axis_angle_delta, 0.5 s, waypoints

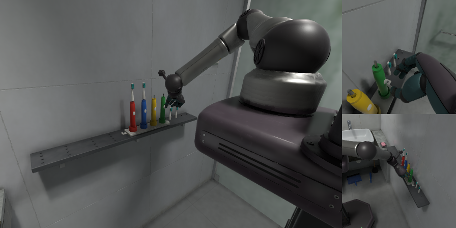R 590 -197 132, 58 0 -81, 6 -100 4, 26, tips 15 27 125, 24 67 125, 6 67 125, -10 40 66, -21 39 59. Base. Camera -24 394 415, 66 -66 -37, -69 -72 6

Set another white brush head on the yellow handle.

position: 2.9 -13.1 -8.6; rotation: 0.56 -0.55 -0.62 4.6; thumb: 0.0 0.0 0.0; index: 0.0 0.0 0.0; middle: 0.0 0.0 0.0; ring: 0.0 0.0 0.0; little: 0.0 0.0 0.0
base: 0.0 0.0 0.0
